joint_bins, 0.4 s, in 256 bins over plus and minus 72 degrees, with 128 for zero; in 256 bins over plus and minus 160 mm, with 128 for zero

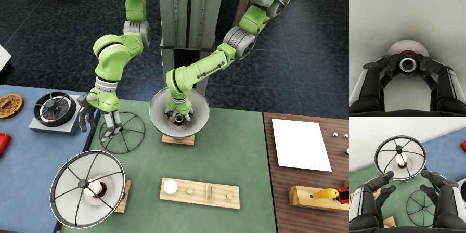R joints -4 -53 80 99 130 105 -102, 479 -245 340, 62 -25 -74, -38 -93 0, 57, tips 18 -37 146, 18 36 147, -18 36 147, -18 -36 147. L joints -42 -51 82 70 135 126 -108, 302 -1 158, 0 0 -100, -27 -96 0, 33, tips 20 25 146, 18 -24 146, -18 -25 146, -18 25 146. Torso joints 810. Base. Camera 697 40 890, -48 -7 -88, -12 99 -2

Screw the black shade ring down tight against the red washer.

128 128 127 128 129 127 129 117 128 128 128 128 128 128 128 128 128 128 128 128 128 128 128 126 129 126 75 37 127 128 128 128 128 128 128 128 128 128 128 128 131 128 128 128
